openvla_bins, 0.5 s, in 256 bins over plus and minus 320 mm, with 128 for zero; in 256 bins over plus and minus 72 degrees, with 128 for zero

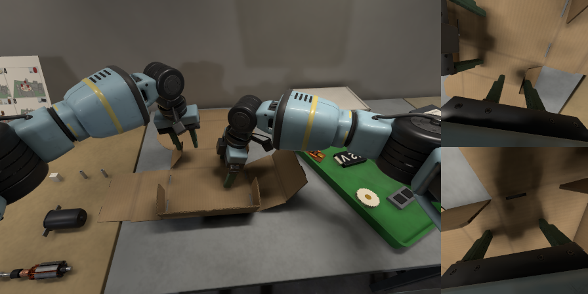R 15 67 601, -21 69 69, 10 72 -69, 99. L -101 -8 592, 13 67 73, -99 15 3, 41. Base. Head -5 46. Camera 495, 0 -70 -72

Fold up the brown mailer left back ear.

128 128 128 128 128 128 231 129 139 140 128 132 125 27 128 128 128 128 128
